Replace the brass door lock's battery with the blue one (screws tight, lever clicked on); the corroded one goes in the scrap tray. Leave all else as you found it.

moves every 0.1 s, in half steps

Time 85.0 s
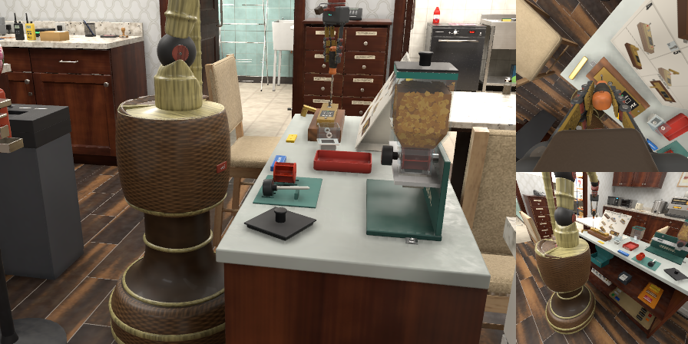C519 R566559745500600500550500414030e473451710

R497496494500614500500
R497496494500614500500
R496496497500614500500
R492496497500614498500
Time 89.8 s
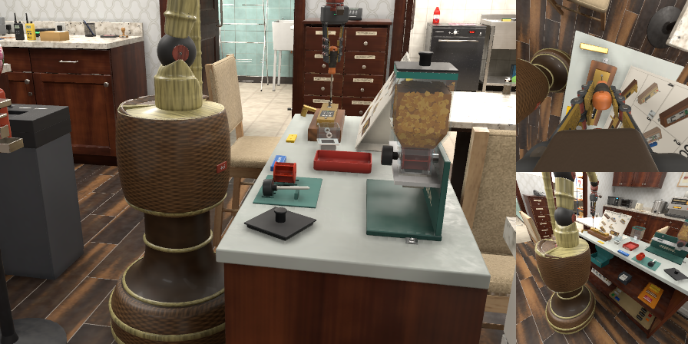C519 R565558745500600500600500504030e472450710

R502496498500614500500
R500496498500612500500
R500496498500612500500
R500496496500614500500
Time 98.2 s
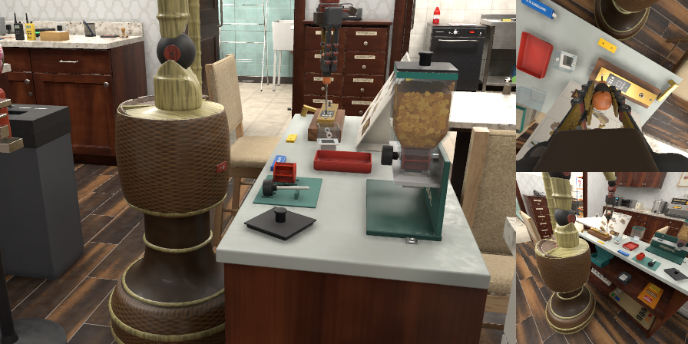C519 R553558686500600500468500595030e457444691

R500508500
hold
R496498499
hold
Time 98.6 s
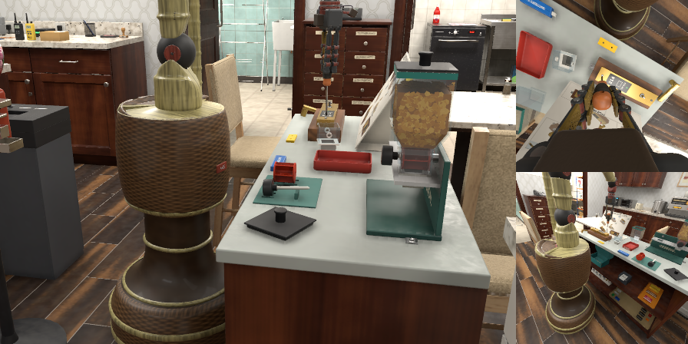C519 R553559686500600500468500595030e457444691

hold
R498498500500502500500
R498502500
R496508500
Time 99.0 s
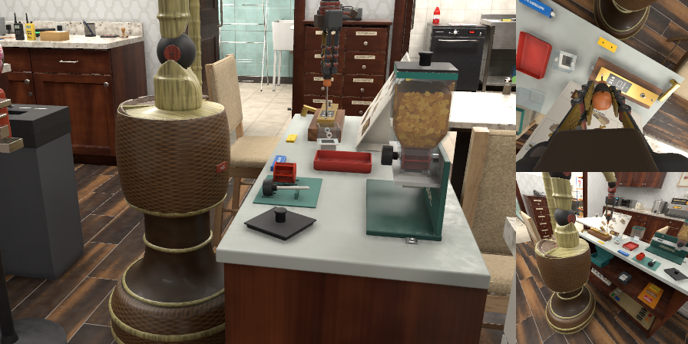C519 R553560686500600500468500595030e458445691

R496508500
R498506498500494500500
R500506496500464500500
R496506497500432498500
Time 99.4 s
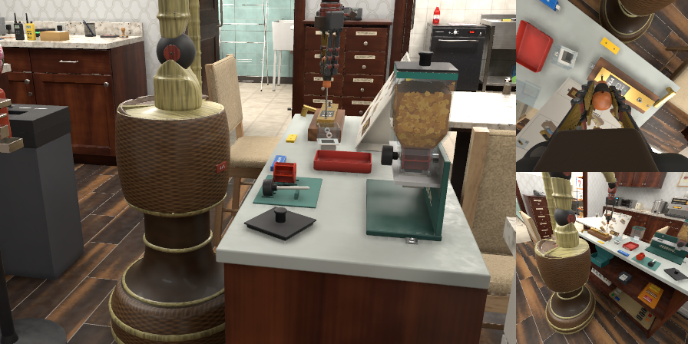C519 R553560686499600500451499587030e459445691

R497504494500418498500
R497504494500414498500
R500504498498414500500
R502504498498414500500
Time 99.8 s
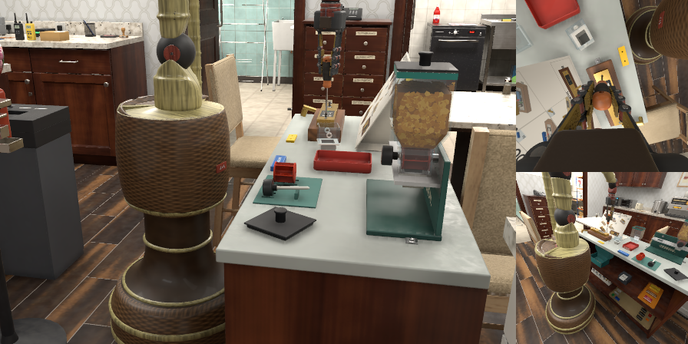C519 R554560685500600500409500541030e459445691

R498504498498414498500
R498504496500414498500
R498502496500414498500
R500502496500416500500
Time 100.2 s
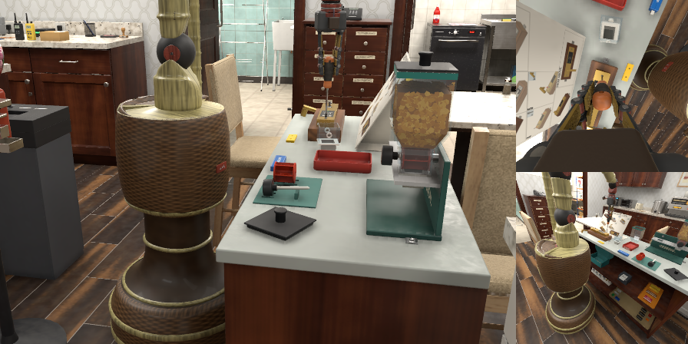C519 R554561685500600501403500478030e459445691

R500502498498416500500
R498502498498414498500
R498502498498414498500
R500502500498414500500
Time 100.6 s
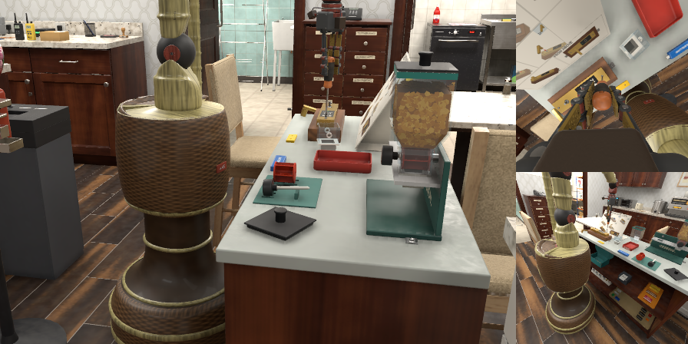C519 R555561685500600501435501424030e459445691

R500502500498414500500
R498504500498414498500
R498504500498416498500
R496504500498416498500
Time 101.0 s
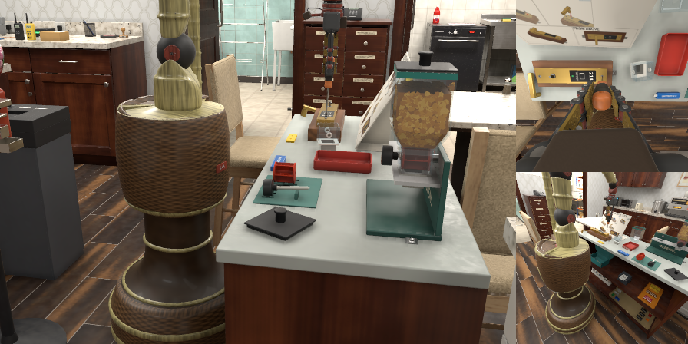C519 R555561686500600501494501400030e460445691

R496502500498414498500
R496504499498414498500
R496504502496414499500
R496504502496414499500
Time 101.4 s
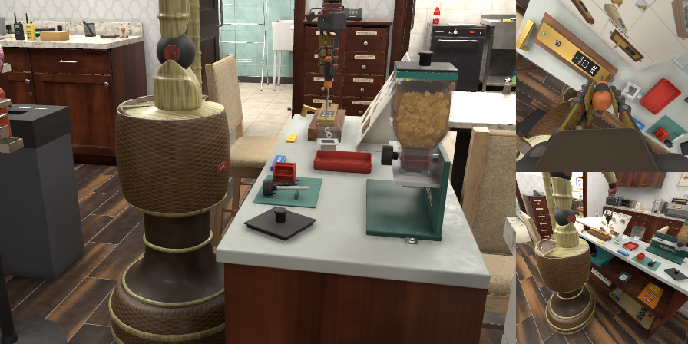C519 R555561687500600501555501417030e460445691

R496504499498414498500
R494502499498414498500
R496502499498414498500
R496504500496414499500
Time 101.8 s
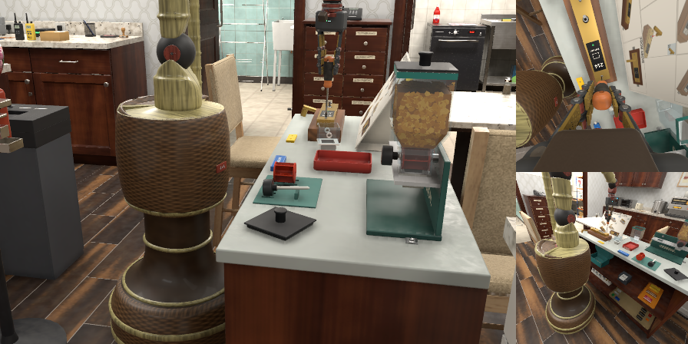C519 R555561687499600501594501467030e460445691

R496504499498416498500
R492504499498414496500
R492502499498414496500
R496504499498414498500
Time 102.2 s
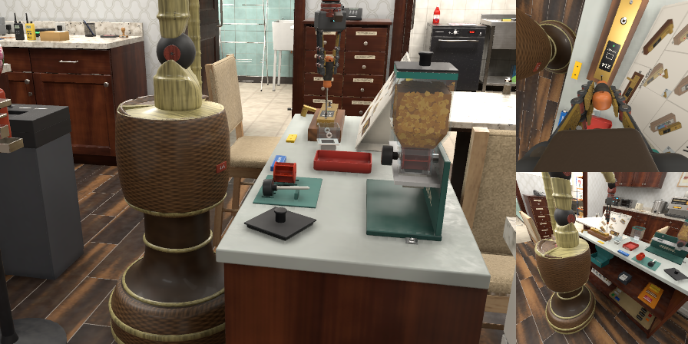C519 R554561687500600501595500530030e459445691

R496504499498414498500
R496504499498414498500
R496504497500414498500
R494504497500426498500
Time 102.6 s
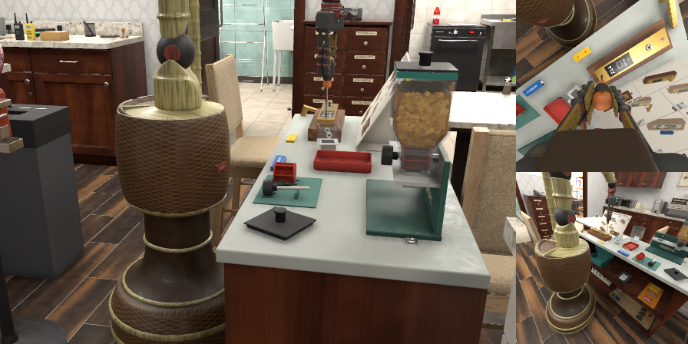C519 R554561687499600500559500581030e459445691

R496504497500458498500
hold
hold
R496490500
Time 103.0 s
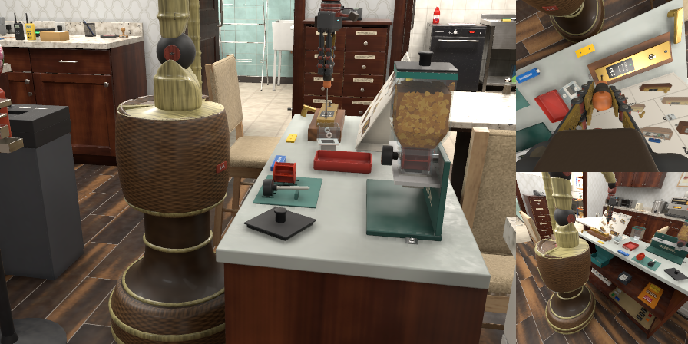C519 R554561686499600501549500587030e459445691

R496486500498508498500
R496486499500548498500
R498492502500590500500
R500494502500608500500
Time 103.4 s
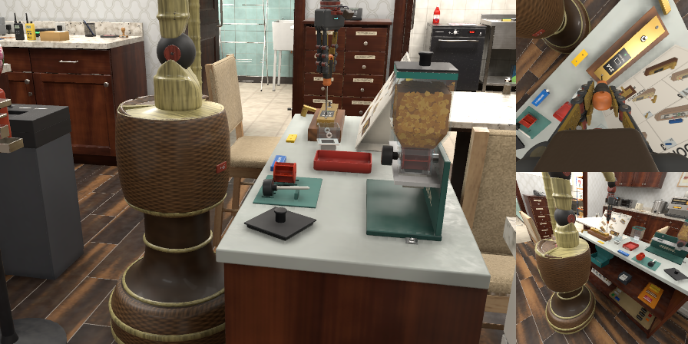C519 R554559687500600500583500556030e458445692

R502496500500612500500
R502498500500614500500
R502498498500614500500
R502496498500612500500
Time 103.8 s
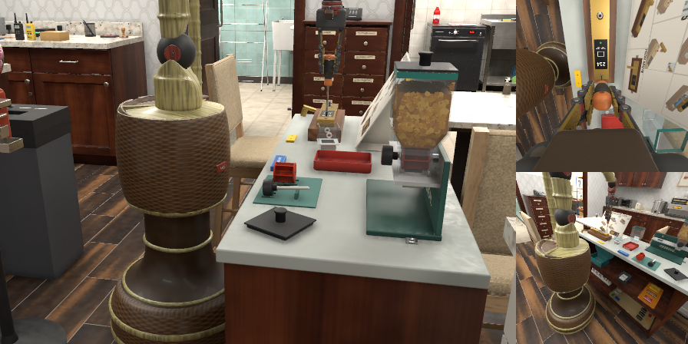C519 R555559687500600500596500473030e459445692

R499496494502614500500
R500496496500614500500
R498496496500614500500
R498496496500614500500
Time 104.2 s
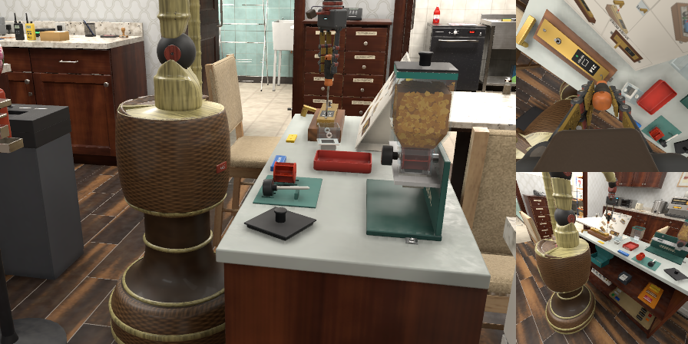C519 R555559686500600500542500409030e459445691

R497496494500614500500
R497496494500612500500
R494496497500612498500
R492496497500614498500
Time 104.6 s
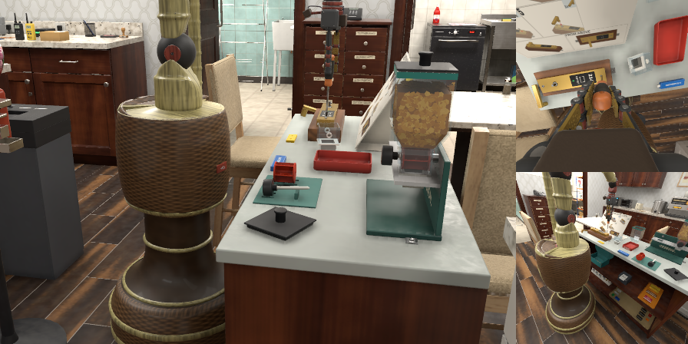C519 R555559685500600500459500409030e459445691

R494496497500614500500
R493496495502614500500
R496496497502614500500
R494496501500614500500
